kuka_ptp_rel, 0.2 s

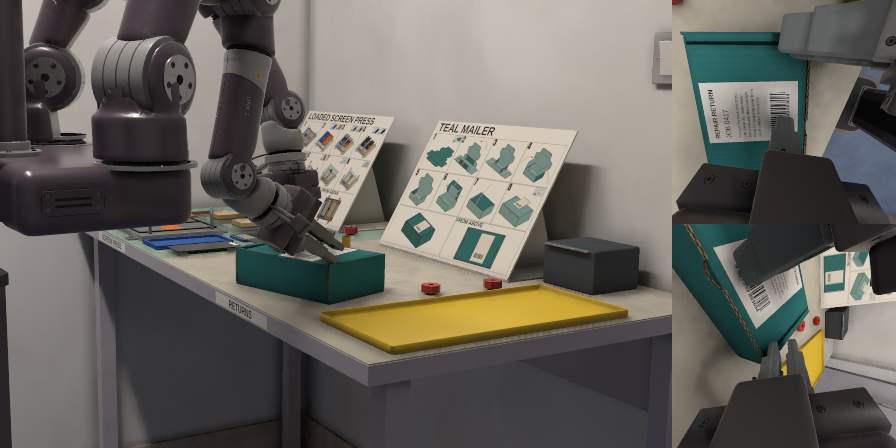R joints -27 22 60 113 21 -71 -83, 405 -101 85, 82 3 -56, 56 2 83, 11. L joints -24 20 49 84 26 24 -87, 398 -5 78, 1 -20 -98, -100 -4 0, 0. Torso joints 726. Base. Camera -414 -1301 352, 56 81 -15, 82 -57 1

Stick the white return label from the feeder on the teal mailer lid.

R: PTP_REL {A1 3.40, A2 -6.35, A3 -2.84, A4 5.91, A5 -2.62, A6 2.68, A7 -1.91}
R: GRIP(40.7)
L: PTP_REL {A1 0.02, A2 -2.98, A3 -4.54, A4 3.69, A5 -8.71, A6 3.93, A7 10.09}
L: GRIP(21.0)
